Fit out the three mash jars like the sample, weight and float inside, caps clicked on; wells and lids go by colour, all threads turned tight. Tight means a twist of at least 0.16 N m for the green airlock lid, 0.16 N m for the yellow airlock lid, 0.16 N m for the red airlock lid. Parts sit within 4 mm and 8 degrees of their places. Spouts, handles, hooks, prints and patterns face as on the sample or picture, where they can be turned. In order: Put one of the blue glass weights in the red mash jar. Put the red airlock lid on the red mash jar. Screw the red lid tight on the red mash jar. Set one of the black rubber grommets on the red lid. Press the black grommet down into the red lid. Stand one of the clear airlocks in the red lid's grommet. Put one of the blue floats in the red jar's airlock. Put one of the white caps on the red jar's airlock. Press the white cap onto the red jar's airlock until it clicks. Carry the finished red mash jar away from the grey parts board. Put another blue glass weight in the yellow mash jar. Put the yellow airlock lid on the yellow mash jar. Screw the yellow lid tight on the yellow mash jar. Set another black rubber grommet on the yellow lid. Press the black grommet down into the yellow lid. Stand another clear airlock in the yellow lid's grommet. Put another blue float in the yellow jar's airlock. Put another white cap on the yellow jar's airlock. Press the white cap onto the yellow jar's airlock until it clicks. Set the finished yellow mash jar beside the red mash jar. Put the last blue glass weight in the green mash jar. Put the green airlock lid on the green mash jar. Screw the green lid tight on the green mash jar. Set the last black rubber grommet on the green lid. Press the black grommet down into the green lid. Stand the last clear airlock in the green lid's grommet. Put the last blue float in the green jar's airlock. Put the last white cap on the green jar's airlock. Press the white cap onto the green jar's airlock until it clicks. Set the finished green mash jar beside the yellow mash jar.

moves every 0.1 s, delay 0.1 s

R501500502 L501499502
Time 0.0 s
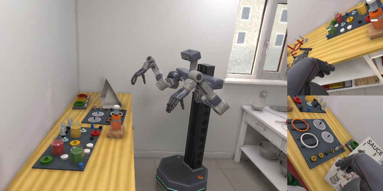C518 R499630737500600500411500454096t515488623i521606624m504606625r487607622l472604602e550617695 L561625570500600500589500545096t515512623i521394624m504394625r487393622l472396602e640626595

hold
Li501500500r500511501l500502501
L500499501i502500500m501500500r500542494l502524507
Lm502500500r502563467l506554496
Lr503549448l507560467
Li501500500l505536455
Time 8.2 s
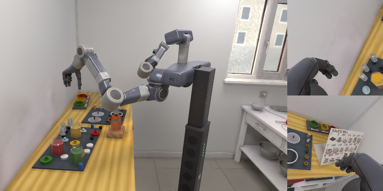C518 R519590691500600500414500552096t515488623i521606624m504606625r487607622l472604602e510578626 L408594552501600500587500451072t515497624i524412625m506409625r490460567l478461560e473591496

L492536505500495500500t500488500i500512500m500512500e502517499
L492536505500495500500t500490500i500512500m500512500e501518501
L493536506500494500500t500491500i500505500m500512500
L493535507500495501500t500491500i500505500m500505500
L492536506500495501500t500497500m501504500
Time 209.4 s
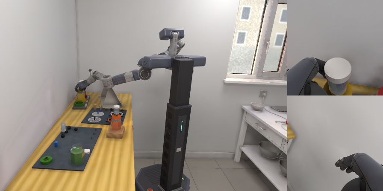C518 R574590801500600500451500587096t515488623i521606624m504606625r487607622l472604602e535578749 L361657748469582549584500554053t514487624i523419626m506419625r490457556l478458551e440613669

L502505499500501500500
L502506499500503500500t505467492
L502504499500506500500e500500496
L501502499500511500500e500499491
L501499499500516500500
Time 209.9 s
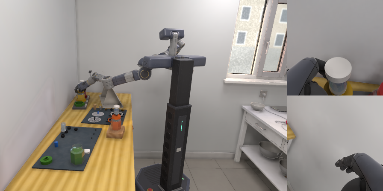C518 R574590801500600500451500587096t515488623i521606624m504606625r487607622l472604602e535578749 L361660748473582550588500548053t516487624i523419626m506419625r490457556l478458551e440614668

L501498499500518500500
L500498499501519500500
L501498499501520500500t500467492
L501498499500520500500e499496493
L501498500500517499500
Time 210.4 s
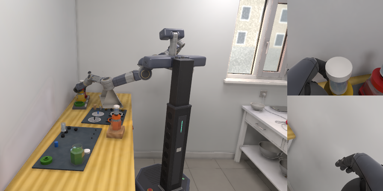C518 R574590801500600500451500587096t515488623i521606624m504606625r487607622l472604602e535578749 L361660747490582556599500516053t518487624i522419626m506420625r490457556l478458551e441615660

L501498500500514499500t498467492m500515497
L502498501501509500500
Lt496467491i500516497
hold
R502500500 Lt494466492i501516498
L503499502t495474495i501512499m501510498
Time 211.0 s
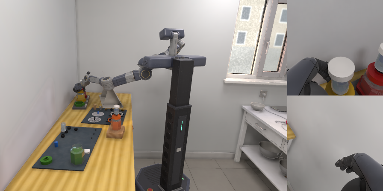C518 R574590801500600500451500587096t515488623i521606624m504606625r487607622l472604602e535578749 L361660747499582558600500502052t519487624i522420625m505422625r490457556l478458551e441614659

Lt498491499i500504500m501503500
Lt500501500i499499500m500499500
Lt500502500i499498500m500498500
Lt500502500i500497500m500497500
Lt501503500i500496500m500496500
Lt499510499i501489500m501489500r500502503l501502503
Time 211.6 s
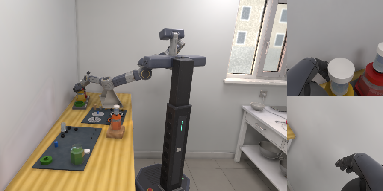C518 R574590801500600500451500587096t515488623i521606624m504606625r487607622l472604602e535578749 L361660748500582558600500500058t519491625i521417625m504418625r490457556l478458551e441614659

Lt497508500i501493500m502488500r500501503l500501503
Lt496504500i502497500m502494500r500502506l500501504
Lm501500500r500501504
Li501500500
Lr500500502l500500502
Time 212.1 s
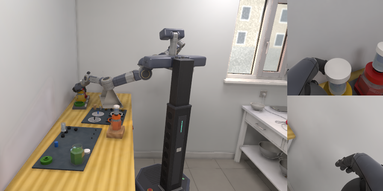C518 R574590801500600500451500587096t515488623i521606624m504606625r487607622l472604602e535578749 L361660748500582558600500500076t516499624i523409625m506408625r490459562l478460555e441614659

L502498499r500500502
L502492494r500500502
L502486489r500500502l501500501
L501481484
L501480483e499490487
L501481485l500501501
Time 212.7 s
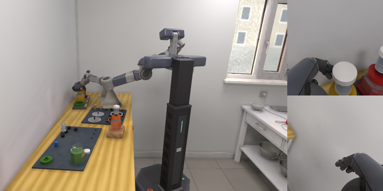C518 R574590801500600500451500587096t515488623i521606624m504606625r487607622l472604602e535578749 L361655744500582558600500500075t516498624i524409625m506409625r490459565l478460558e441613655

L502485488
L502491494
L501497497l501500501
hold
hold
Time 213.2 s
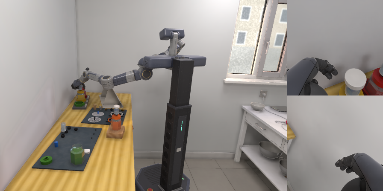C518 R574590801500600500451500587096t515488623i521606624m504606625r487607622l472604602e535578749 L361650738500582558600500500075t516498624i524409625m506409625r490459566l479461559e442610651

hold
hold
L502499500
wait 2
L507497494500497500500
L513494486500494500500
L520491476500490500500
L526489470500488500500e511498469
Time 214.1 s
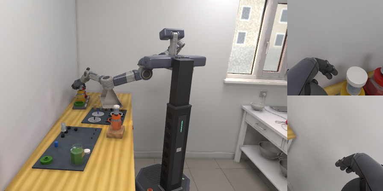C518 R574590801500600500451500587096t515488623i521606624m504606625r487607622l472604602e535578749 L363649736498582558600500504075t516498624i524409625m506409625r490459566l479461560e443610647

L528488469500487500500e513499470
L526490471500487500500e513501475
L521493478500490500500e510502482
L514495485500493500500
L507497492
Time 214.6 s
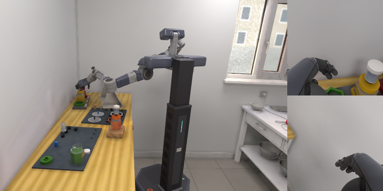C518 R574590801500600500451500587096t515488623i521606624m504606625r487607622l472604602e535578749 L376644721484582556596500527075t516498624i524409625m506409625r490459566l479461560e450611632

hold
L502499499
hold
B499501501
B493505509
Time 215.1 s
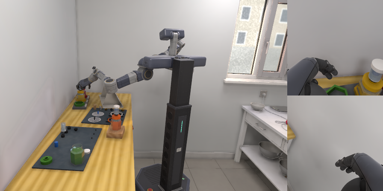C518 R574590801500600500451500587096t515488623i521606624m504606625r487607622l472604602e535578749 L377643719483582555596500529075t516498624i524409625m506409625r490459566l479461560e451611630

L501499499 B481512523
B467519538
B457525549
B453528555
B453528555
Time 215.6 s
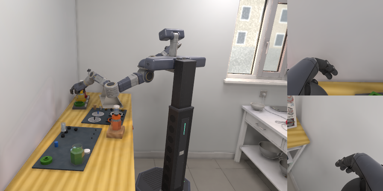C518 R559590783500600500441500580096t515488623i521606624m504606625r487607622l472604602e528577730 L374643678476582552591500541075t516498624i524409625m506409625r490459566l479461560e457611603

B458524549
B467519538
L503498508499500500500 B480511524
B492505511
B493508512
